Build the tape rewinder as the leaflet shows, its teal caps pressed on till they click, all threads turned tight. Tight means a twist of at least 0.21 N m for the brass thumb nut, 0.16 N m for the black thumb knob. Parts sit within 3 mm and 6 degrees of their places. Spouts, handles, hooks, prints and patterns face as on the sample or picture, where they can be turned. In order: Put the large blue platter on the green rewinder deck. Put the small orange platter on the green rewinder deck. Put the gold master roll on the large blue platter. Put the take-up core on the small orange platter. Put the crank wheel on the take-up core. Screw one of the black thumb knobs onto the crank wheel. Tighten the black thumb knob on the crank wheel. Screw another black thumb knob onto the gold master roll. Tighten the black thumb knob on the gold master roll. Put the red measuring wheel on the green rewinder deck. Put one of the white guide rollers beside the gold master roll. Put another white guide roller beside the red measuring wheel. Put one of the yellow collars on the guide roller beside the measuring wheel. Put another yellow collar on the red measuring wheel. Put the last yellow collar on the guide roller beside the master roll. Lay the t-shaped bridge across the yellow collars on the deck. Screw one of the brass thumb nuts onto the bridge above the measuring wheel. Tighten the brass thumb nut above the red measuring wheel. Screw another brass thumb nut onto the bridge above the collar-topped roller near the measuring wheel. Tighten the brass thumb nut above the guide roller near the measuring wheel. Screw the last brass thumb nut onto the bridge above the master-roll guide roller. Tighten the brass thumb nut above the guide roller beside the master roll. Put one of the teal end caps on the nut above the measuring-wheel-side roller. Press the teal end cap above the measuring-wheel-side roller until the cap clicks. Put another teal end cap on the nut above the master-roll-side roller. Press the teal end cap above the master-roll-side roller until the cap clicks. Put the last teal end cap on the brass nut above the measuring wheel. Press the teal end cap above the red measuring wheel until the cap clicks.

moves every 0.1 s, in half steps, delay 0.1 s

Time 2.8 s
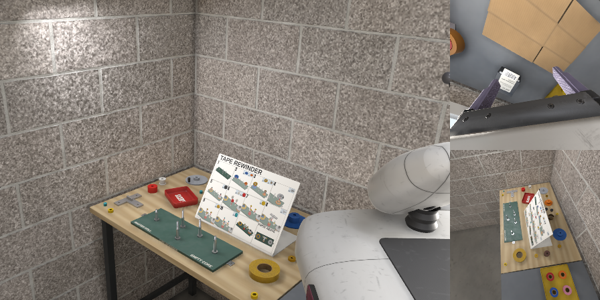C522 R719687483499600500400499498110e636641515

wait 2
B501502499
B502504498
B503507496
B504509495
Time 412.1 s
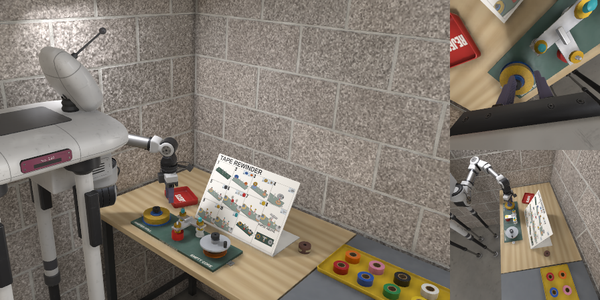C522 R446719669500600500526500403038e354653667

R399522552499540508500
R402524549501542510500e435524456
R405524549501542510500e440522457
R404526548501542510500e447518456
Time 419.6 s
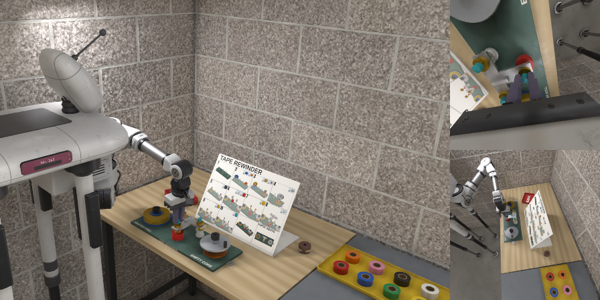C522 R462727637492599509426500432014e392649679

hold
R500502500499500501511
hold
hold
hold
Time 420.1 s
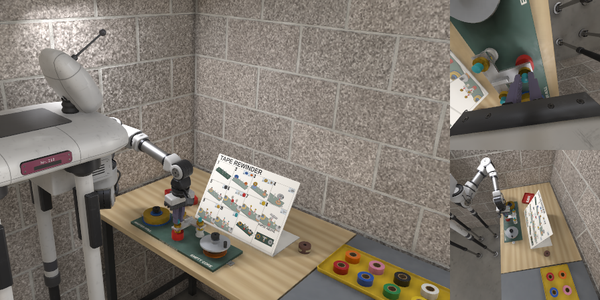C522 R462727637492599508426500432025e393649679

hold
hold
R500496500497500497500
R500488500493500493500
R499482501491500490500
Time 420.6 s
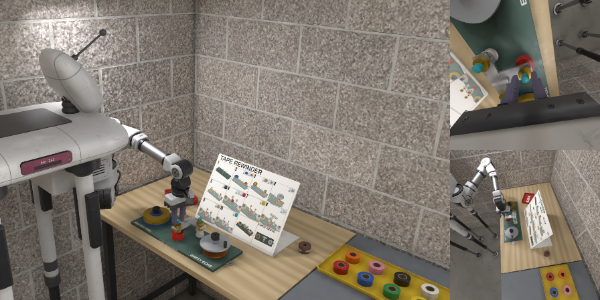C522 R462727637493599507426500433025e392649679

R499480501488500489500
R500486500489502491500
R500492500
R499498499499500499500
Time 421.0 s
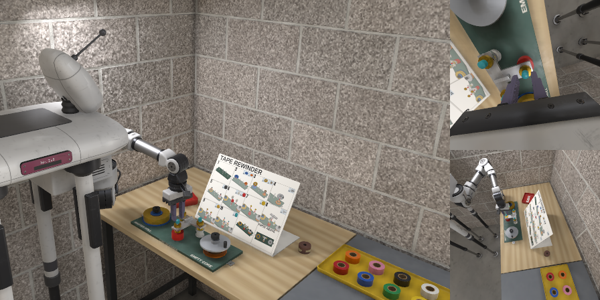C522 R462723638500600500426500433025e383652678

hold
R500502500500500500474
hold
hold
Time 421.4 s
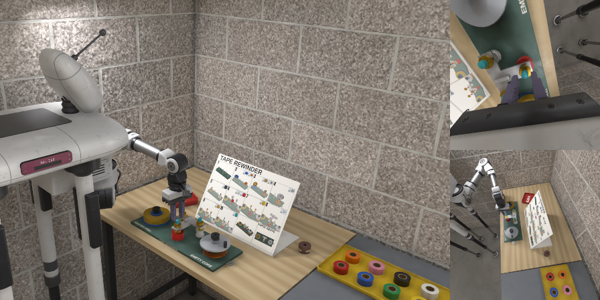C522 R462723637500600500426500433025e383652678

hold
hold
hold
hold
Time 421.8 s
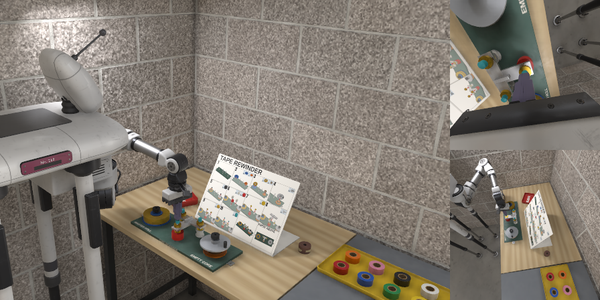C522 R462723637500600500426500433000e383652678

hold
R500502500
R500508500
R500514500
R500520500
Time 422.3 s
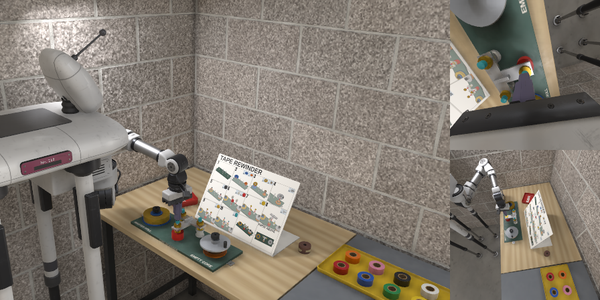C522 R462724637500600500426500433000e383652678

R500524500
R500532500
R500536500
hold
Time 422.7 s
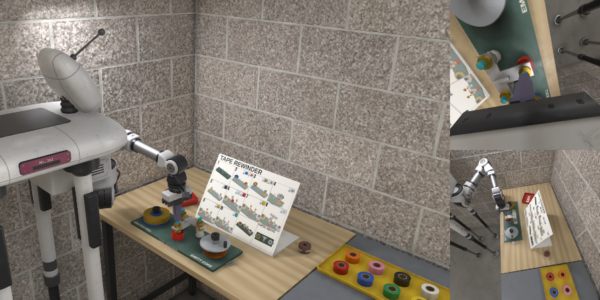C522 R462725637501600501426501433000e383652678

R500532500
R500522500
R500514500
R500510500
R500508500
